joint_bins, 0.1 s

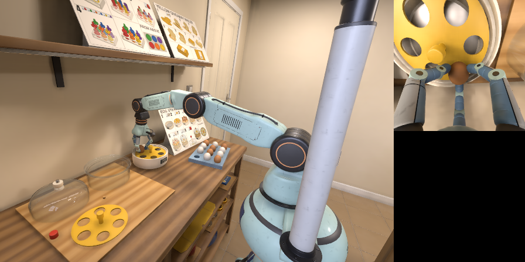R joints 4 68 35 1 69 -60, 719 -49 81, 8 0 -100, 55 83 4, 36, tips 0 -27 146, 22 12 146, -22 13 147. Torso joints 317. Base. Camera 22 619 540, 43 -83 -34, -87 -49 8

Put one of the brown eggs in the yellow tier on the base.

128 127 128 128 128 128 74 128 126 128 130 129 128 126 129 128 128 128 128 128
